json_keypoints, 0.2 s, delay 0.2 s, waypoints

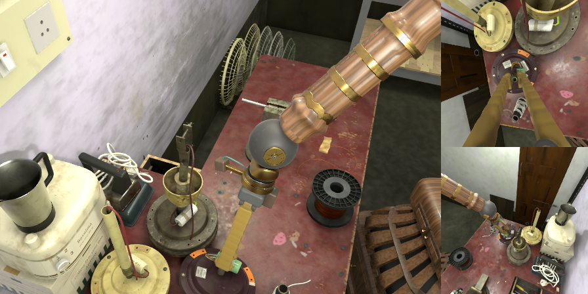R 824 255 127, 26 24 -94, -32 -89 -32, 15. Camera 844 717 999, 0 -68 -73, -100 -1 1
{"arm": {"points": [793.4, 226.3, 239.7, 829.8, 271.0, 133.0, 818.3, 239.5, 121.8]}}

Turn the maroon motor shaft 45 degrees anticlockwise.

{"arm": {"points": [793.1, 226.0, 240.5, 831.8, 277.8, 136.2, 815.0, 231.8, 119.9]}}
